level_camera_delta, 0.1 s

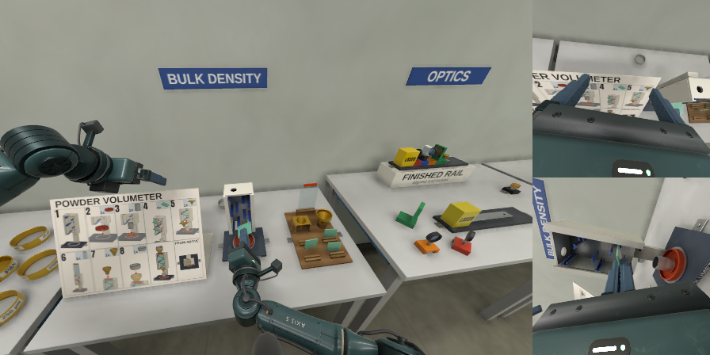R -71 467 387, -13 -1 99, 41 91 6, 1. L -334 262 390, 1 72 70, 100 1 -2, 106. Base. Camera 606, 0 54 84, 100 0 0

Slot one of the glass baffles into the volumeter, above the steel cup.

R499500504500500500499 B500500500
